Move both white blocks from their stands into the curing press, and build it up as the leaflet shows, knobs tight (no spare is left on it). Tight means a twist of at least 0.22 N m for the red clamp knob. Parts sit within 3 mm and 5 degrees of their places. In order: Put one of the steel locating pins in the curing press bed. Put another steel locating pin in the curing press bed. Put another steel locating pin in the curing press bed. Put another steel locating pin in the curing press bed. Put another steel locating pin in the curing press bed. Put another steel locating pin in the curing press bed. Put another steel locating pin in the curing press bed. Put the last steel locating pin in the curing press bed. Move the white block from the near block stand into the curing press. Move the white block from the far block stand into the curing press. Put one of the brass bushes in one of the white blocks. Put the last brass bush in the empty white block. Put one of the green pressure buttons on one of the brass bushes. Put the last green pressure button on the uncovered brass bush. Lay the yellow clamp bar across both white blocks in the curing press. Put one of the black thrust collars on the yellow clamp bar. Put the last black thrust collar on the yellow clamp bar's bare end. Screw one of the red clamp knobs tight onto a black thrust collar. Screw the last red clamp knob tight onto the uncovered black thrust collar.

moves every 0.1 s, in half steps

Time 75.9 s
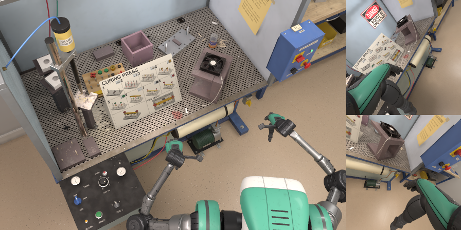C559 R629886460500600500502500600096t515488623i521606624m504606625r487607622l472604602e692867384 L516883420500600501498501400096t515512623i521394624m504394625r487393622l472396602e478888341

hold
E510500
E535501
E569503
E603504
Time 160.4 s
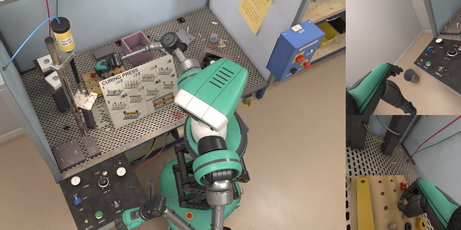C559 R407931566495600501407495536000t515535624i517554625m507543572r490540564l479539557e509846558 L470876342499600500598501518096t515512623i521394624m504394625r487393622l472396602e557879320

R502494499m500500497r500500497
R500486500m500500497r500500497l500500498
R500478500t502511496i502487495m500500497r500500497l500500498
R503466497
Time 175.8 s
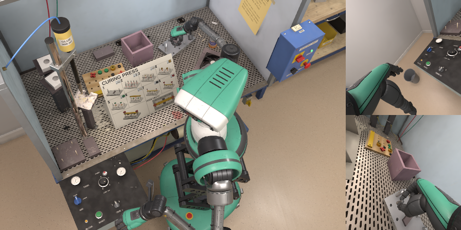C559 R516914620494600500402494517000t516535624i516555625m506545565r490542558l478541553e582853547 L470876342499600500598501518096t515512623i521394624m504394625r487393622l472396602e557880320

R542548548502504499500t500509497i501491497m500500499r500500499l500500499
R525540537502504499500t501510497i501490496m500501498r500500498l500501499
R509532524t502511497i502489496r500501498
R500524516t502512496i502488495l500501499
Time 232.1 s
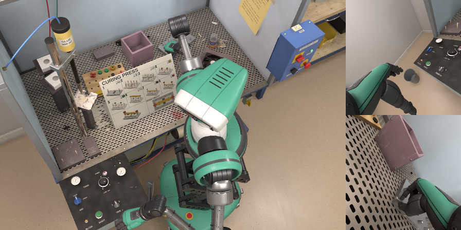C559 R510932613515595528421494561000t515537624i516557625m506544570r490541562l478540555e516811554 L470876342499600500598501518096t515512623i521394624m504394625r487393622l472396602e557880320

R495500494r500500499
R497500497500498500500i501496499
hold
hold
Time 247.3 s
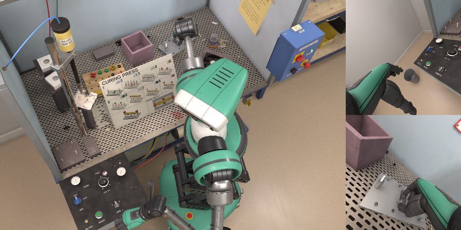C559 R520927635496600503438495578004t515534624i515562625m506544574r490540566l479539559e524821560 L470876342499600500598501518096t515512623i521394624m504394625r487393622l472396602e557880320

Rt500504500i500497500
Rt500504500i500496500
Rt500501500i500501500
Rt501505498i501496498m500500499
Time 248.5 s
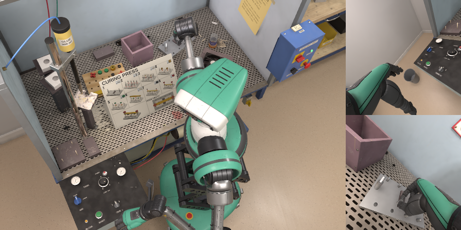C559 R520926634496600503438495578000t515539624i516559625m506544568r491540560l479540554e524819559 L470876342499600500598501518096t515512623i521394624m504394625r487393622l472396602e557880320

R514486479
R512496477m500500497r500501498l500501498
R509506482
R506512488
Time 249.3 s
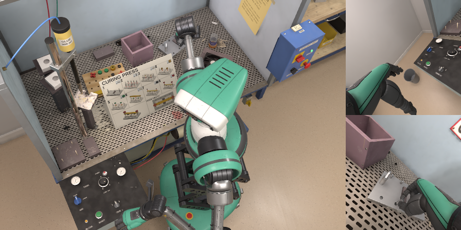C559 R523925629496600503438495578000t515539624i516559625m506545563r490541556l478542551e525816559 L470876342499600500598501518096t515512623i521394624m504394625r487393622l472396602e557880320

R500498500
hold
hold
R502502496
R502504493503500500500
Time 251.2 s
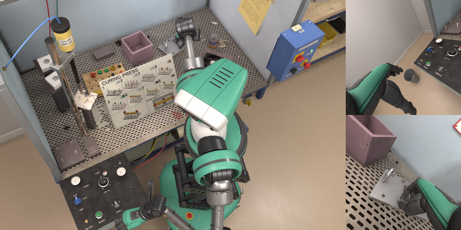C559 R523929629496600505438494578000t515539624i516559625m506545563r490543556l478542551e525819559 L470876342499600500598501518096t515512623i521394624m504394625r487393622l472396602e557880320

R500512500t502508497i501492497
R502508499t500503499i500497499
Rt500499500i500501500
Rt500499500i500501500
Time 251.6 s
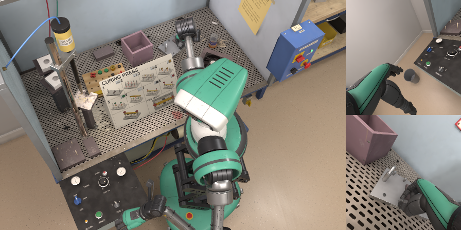C559 R523931629496600505438494578000t515538624i516560625m507545563r490543556l478542551e525820560 L470876342499600500598501518096t515512623i521394624m504394625r487393622l472396602e557880320

R500500500t500498500i500502500
Rt500498500i500502500
Rt500497500i500503500
Rt500495500m500500502r500499502l500499501
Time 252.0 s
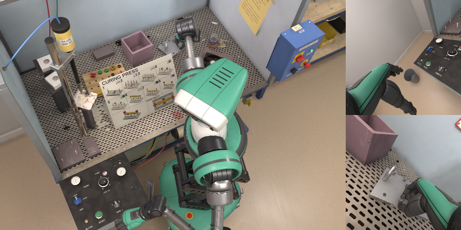C559 R523931629496600505438494578003t515535624i516562625m506545563r490543556l478542551e525820560 L470876342499600500598501518096t515512623i521394624m504394625r487393622l472396602e557880320

Ri499501500m500501504r500497503l501497503
Rt500496500m500500505r500498506l500499504
R500498500m500498507r500499504l500499503
R500488500l500501504
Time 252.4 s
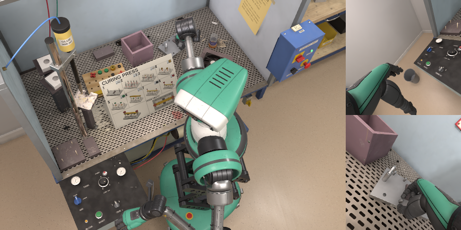C559 R523931629496600505438494578009t515530624i515564625m507544569r490540561l478540555e525820560 L470876342499600500598501518096t515512623i521394624m504394625r487393622l472396602e557880320

R499476498i500501500m500499504r500500502l501499504
R499462493l501499504
R499450486500498500500m500500502r500500502
R490432475500492500500r500500502
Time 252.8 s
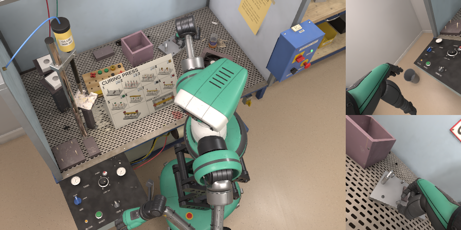C559 R523926628496600505438494578009t515530624i515565625m507543573r490540563l479539559e525814558 L470876342499600500598501518096t515512623i521394624m504394625r487393622l472396602e557880320

R475420463500486500500r500500502
R455418451498478501500r500500502
R438426445498472501500
R423440444497466500500
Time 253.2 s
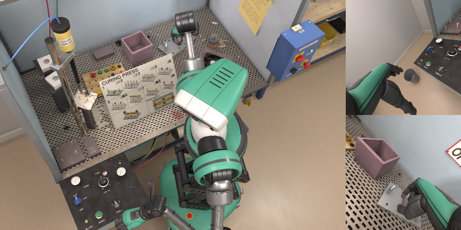C559 R515909619495600505427493568009t515530624i515565625m507543574r490540566l479539560e523799550 L470876342499600500598501518096t515512623i521394624m504394625r487393622l472396602e557880320

R415452443499464498500
R409464442497462500500
R407472442498460501500e476476470
R405480443498460501500
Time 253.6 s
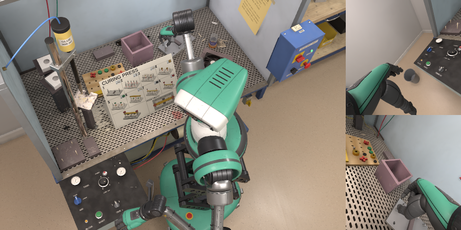C559 R500901609495600503414494551009t515530624i515565625m507543574r490540566l479539560e519791542 L470876342499600500598501518096t515512623i521394624m504394625r487393622l472396602e557880320

R402488446500460500500
R402492448500460500500
R402496448498460501500
R402502448497462500500e469506494
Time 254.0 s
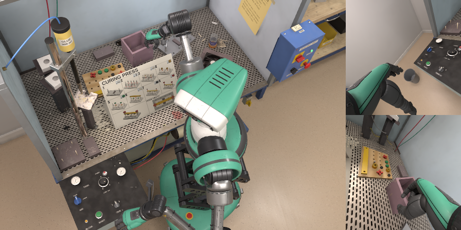C559 R480899598494600502403494525009t515530624i515565625m507543574r490540566l479539560e515790539 L470876342499600500598501518096t515512623i521394624m504394625r487393622l472396602e557880320

R402506448497462500500e463512496
R402510448500462500500e463518499
R402514448501462502500e466524502
R401518451500462500500e463532505
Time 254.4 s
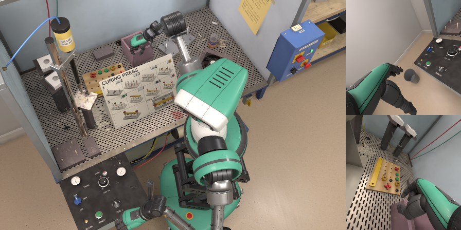C559 R460900587495600500400495498009t515530624i515565625m507543574r490540566l479539560e507793539 L470876342499600500598501518096t515512623i521394624m504394625r487393622l472396602e557880320

R401522451498462501500e457540507
R403530453498462501500e454548509
R404536454498462501500e452554508
R408544456500464500500e449564507
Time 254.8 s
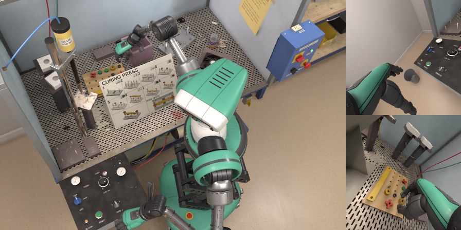C559 R438906576495600498405495468009t515530624i515565625m507543574r490540566l479539560e498803540 L470876342499600500598501518096t515512623i521394624m504394625r487393622l472396602e557879320

R412552458501466502500e448572503
R423558462500470503500
R436562469500476503500
R456558481500484503500
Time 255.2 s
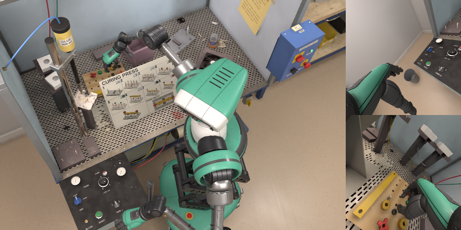C559 R422918568496600497414495449009t515530624i515565625m507543574r490540566l479539560e488818540 L470876342499600500598501518096t515512623i521394624m504394625r487393622l472396602e557879320

R476548489501492502500
R489536496501496502500
R495526497
R499518498
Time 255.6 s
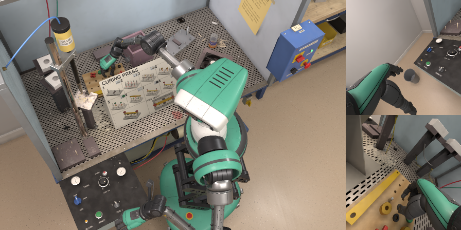C559 R418926567496600497417495445009t515530624i515565625m507543574r490540566l479539560e485827540 L470876342499600500598501518096t515512623i521394624m504394625r487393622l472396602e557879320

hold
R498502501
hold
hold
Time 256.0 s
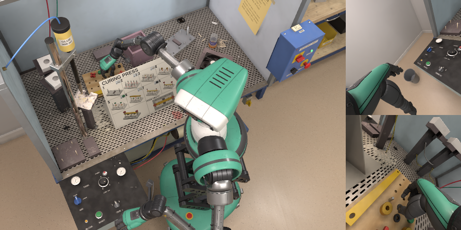C559 R418927567495600497417494445009t515530624i515565625m507543574r490540566l479539560e485828541 L470876342499600500598501518096t515512623i521394624m504394625r487393622l472396602e557879320

hold
R503508500
R503518500
R503522500
R502520499
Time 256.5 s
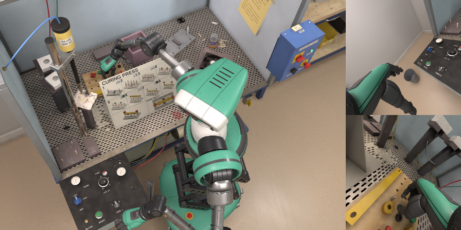C559 R418930567495600497417494445009t515530624i515565625m507543574r490540566l479539560e485830541 L470876342499600500598501518096t515512623i521394624m504394625r487393622l472396602e557879320

R506512495
R508504491
R511498488
R513498487
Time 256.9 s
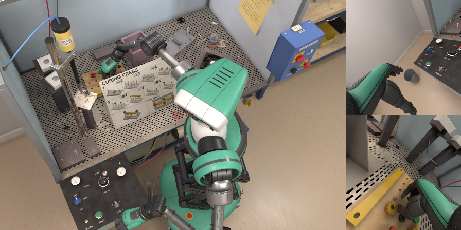C559 R420932565495600497417494445009t515530624i515565625m507543574r490540566l479539560e485829541 L470876342499600500598501518096t515512623i521394624m504394625r487393622l472396602e557879320

R511498486
R510498487t501499501
R506498488
R504496489
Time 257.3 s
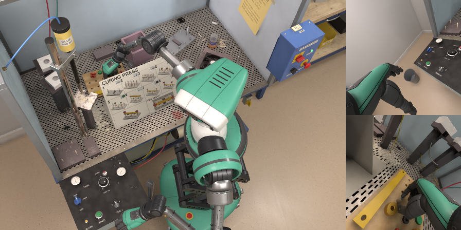C559 R421931563495600497417494445010t515529625i515565625m507543574r490540566l479539560e486826542 L470876342499600500598501518096t515512623i521394624m504394625r487393622l472396602e557879320

R504498492e493496495
R502498496
hold
hold
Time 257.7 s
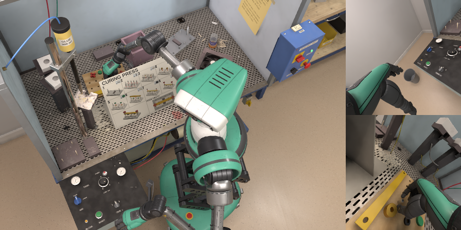C559 R422931561495600497417494445010t515529625i515565625m507543574r490540566l479539560e486825541 L470876342499600500598501518096t515512623i521394624m504394625r487393622l472396602e557880320

R500500500
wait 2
Rt499506500i500496501
hold
Rt500506500i501495500
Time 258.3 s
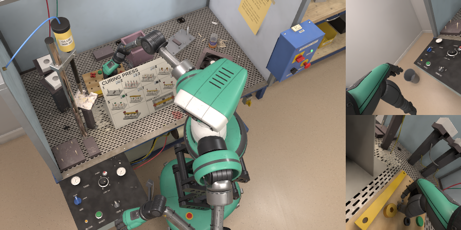C559 R422931561495600497417494445006t515532625i515563626m507543574r490540566l479539560e486825541 L470876342499600500598501518096t515512623i521394624m504394625r487393622l472396602e557880320

Rt500506500i501493500
Rt500506500i501493500
Rt500502500
Rt501506497i501494497
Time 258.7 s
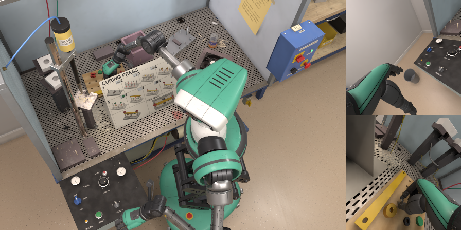C559 R422931561495600497417494445000t515536626i516558627m507543574r490540566l479539560e486825541 L470876342499600500598501518096t515512623i521394624m504394625r487393622l472396602e557880320

Rt501511495i501490495m500500498r500500497l500500498
Rt502516494i502487494m500500497l501500497
Rt501514495m500500497r500500497
R500496500m500500497r500500497l501501497
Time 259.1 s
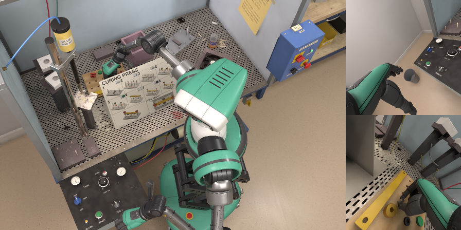C559 R422931561495600497417494445000t515538624i516557625m507543571r490540563l479539557e486825541 L470876342499600500598501518096t515512623i521394624m504394625r487393622l472396602e557880320

R500494500m500500497r500500497
R500486500t502513496m500500497r500500497l500500498
R502480499m500500497r500500497l500500498
R503466500
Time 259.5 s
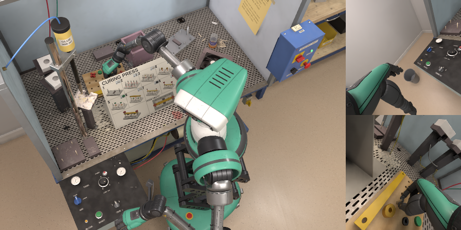C559 R422929562495600497417494445000t515538624i516557625m507544567r490540559l479539554e486823541 L470876342499600500598501518096t515512623i521394624m504394625r487393622l472396602e557880320

R504452502499502498500m500500497r500501498l500501498
R512434508499508498500
R528418519500516500500
R547412529500526500500m500501498r499501499l500501499
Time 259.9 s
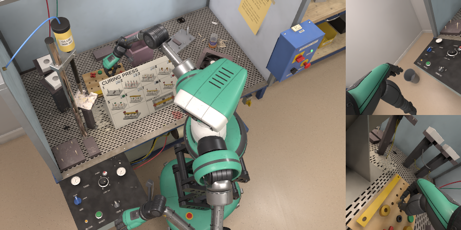C559 R424917563495600497414494449000t515538624i516557625m507544565r490541557l479540552e490812540 L470876342499600500598501518096t515512623i521394624m504394625r487393622l472396602e557880320

R561418538500534500500
R569434544499538498500e562428497
R572450547499540498500r500501499l500501499e568442504
R573466546499542498500e568454507
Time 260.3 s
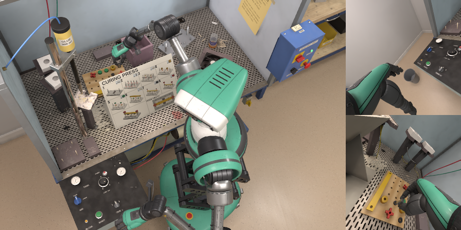C559 R437903571494600498404494473000t515538624i516557625m507545563r490542556l478542551e503798540 L470876342499600500598501518096t515512623i521394624m504394625r487393622l472396602e557880320

R572474545502542499500
R571480543502540499500
R571482543500540497500
R572488545499540498500
